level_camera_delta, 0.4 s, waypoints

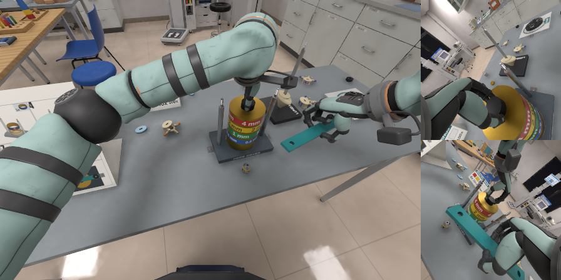R 241 282 244, 0 100 0, -47 0 88, 12, tips 14 21 91, 15 55 92, 5 37 53. L 105 289 360, 2 100 -3, -26 -2 -97, 31, tips 12 -17 105, 18 -61 105, 4 -60 105. Base. Head 0 36. Camera 476, 0 79 62, 100 0 0

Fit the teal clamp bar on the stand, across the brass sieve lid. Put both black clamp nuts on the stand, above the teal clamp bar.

R500500500501500500488t501509496i502490496m500500500 L499497500498500500505t500502500i500497500m500497500 B500500500
